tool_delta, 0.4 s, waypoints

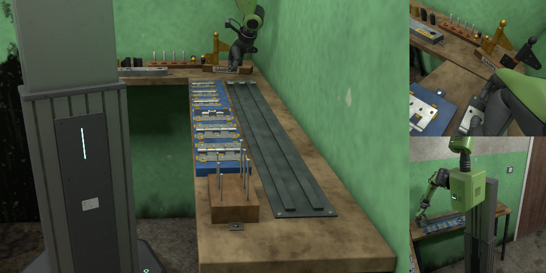R 95 356 1519, -20 97 -14, -11 12 99, 21, tips 17 21 106, 17 71 107, 6 44 74, -10 41 66. Base. Camera 406, 0 37 93, 100 0 0

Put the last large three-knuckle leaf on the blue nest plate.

R478506527486490501501t500500500i500501500m500500500r500500500 B500500500
